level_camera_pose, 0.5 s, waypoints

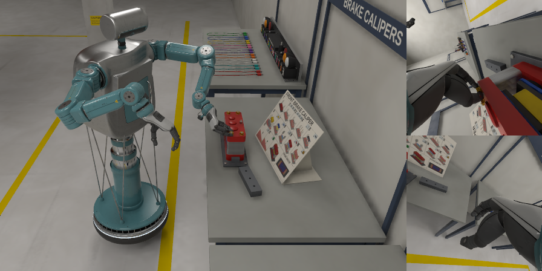R -133 756 1147, 0 100 0, 94 0 -33, 59, tips 15 10 125, 24 84 125, 6 84 125. L 137 913 1494, 88 45 -13, 15 -1 99, 7, tips 17 -32 123, 15 -64 125, 7 -45 62. Base. Camera 1074, 1 53 85, 100 -1 0
R467689537500600500594500467059t500500500i500500500m500500500 L534728624588545487515499599007t500500500i500500500m500500500 B500500500

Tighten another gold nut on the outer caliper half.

Rt500501500 L535724626588546488514500599021t499510501i500493500m500500508
